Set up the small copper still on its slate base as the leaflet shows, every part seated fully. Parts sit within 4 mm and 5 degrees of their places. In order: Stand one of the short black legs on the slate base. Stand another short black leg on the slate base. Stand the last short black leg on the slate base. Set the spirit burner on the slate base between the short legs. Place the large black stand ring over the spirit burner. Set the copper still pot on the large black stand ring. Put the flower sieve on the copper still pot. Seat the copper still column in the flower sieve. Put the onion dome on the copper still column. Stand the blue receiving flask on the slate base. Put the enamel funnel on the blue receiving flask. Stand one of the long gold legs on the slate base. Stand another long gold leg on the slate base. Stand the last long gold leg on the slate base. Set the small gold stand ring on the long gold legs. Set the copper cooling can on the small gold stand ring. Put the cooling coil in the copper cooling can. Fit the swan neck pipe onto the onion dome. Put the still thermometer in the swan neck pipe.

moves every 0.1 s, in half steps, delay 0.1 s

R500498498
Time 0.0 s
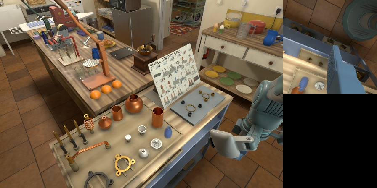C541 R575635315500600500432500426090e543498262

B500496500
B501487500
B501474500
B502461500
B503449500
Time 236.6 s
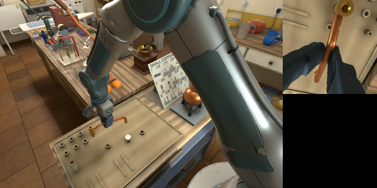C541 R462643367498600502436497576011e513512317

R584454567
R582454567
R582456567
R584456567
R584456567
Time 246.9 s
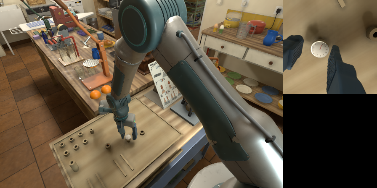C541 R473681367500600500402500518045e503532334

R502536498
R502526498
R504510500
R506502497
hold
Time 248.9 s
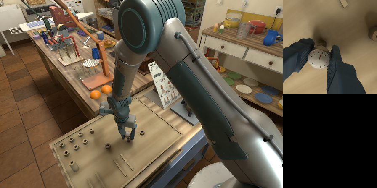C541 R474679367500600500402500518028e504530333

hold
hold
hold
R506478501
R515454506
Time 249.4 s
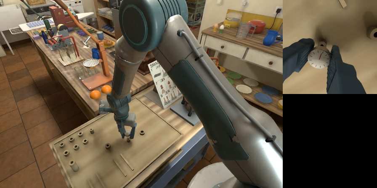C541 R474677367500600500402500518028e505529332

R530428515
R545414523
R558408532
R564408535
R567410537
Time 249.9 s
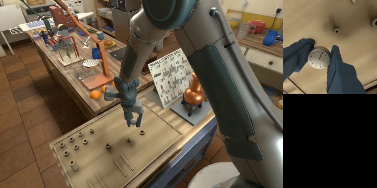C541 R486656374499600500402499518028e519515328

R569412539
R571414540502500498500
R573416540
R575418540
R575418542
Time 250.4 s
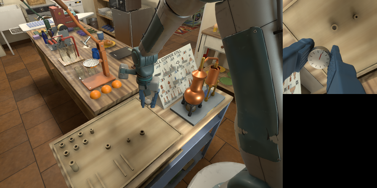C541 R504635384500600501402499518028e535505322

R575420542
R575422542
R577422544
R579422543
R579426543
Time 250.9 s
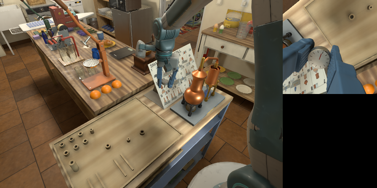C541 R526613397500600500402500518028e546500317

R580428545502500500500
R582430545
R584432545
R586434547
R588440548
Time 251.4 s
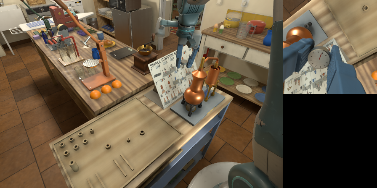C541 R545598408499600501402499518028e555500318

R590448548
R590458548
R579482541
R564508533
R536524518
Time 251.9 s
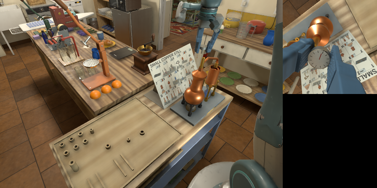C541 R566591420499600500402499518028e562504327

R517526506
R502516498
R500504496502500500500
hold
hold
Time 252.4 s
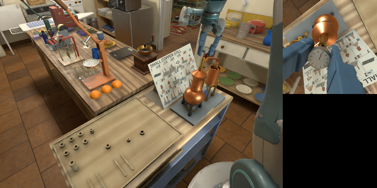C541 R568595421500600501402499518028e562505328

hold
hold
R500496496
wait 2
R499502494
R499508492
R499514492
R500516496
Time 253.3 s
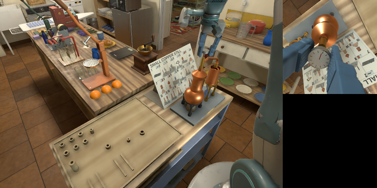C541 R567597420500600501402499518028e562505328

R500516496
R500516496
R500516496
R500514496
R500508496
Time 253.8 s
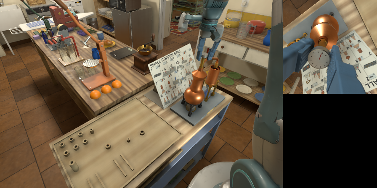C541 R567602420500600501402499518028e562506329

hold
hold
R500502498500500500517
hold
R500500496
hold
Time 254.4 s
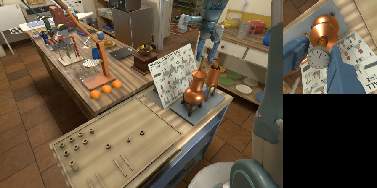C541 R567603420500600501402500518045e562506330

R500494496
R498492496
R496484498
R498468496
R500450496
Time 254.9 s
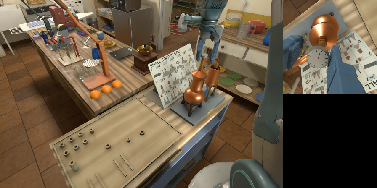C541 R567600420500600501402500518045e562506329

R501434494
R500430478
R499436452
R498452426
R496468410
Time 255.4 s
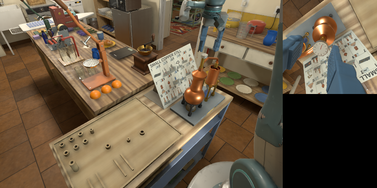C541 R566586415500600502402500518045e562500318

R496486412498500500500
R497502424
R498512446
R498516466
R500512482
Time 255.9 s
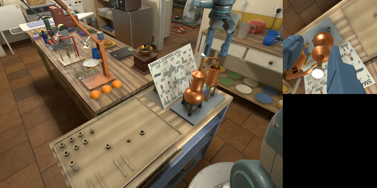C541 R566585397500600501402500518045e561494304

R501506490
hold
hold
hold
hold
